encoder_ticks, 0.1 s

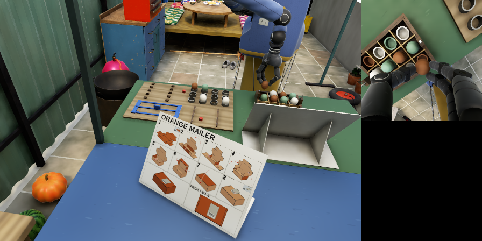R joints 113 11 -110 123 -65 10 -44, 544 83 951, 0 1 -100, -44 -90 -1, 27, tips 0 -25 176, 15 27 178, -15 21 177. Torso joints 667. Base. Camera 1977 146 1604, -75 -32 -59, -42 91 3
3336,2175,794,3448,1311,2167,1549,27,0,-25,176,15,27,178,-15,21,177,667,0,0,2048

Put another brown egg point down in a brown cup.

3334,2175,793,3449,1311,2165,1549,12,0,-18,174,15,19,176,-15,19,177,666,0,0,2048
